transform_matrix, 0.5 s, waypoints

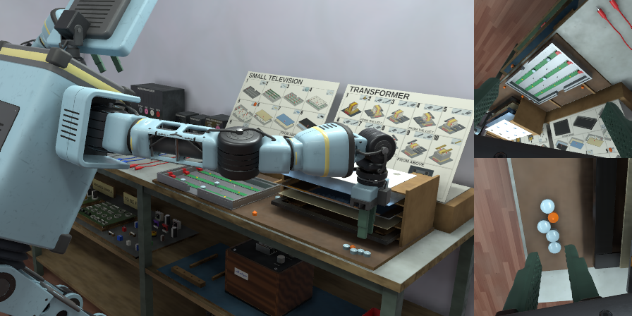R 453 -744 872, 0 1 -100, 99 13 0, 27. L 368 190 1174, 17 -45 -88, 86 50 -9, 110. Base. Camera -547 -1266 1353, 70 66 -28, 69 -72 3
right matrix: -0.131 0.991 0.002 0.453 0.991 0.131 0.006 -0.744 0.006 0.002 -1.000 0.872; gripper: 0.027
left matrix: -0.475 0.864 0.169 0.368 0.743 0.496 -0.449 0.190 -0.471 -0.088 -0.878 1.174; gripper: 0.110
base: 0.000 0.000 0.000

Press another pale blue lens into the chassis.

right matrix: -0.133 0.991 0.001 0.454 0.991 0.133 -0.004 -0.756 -0.004 0.001 -1.000 0.872
left matrix: -0.475 0.864 0.168 0.368 0.744 0.496 -0.449 0.191 -0.471 -0.088 -0.878 1.174
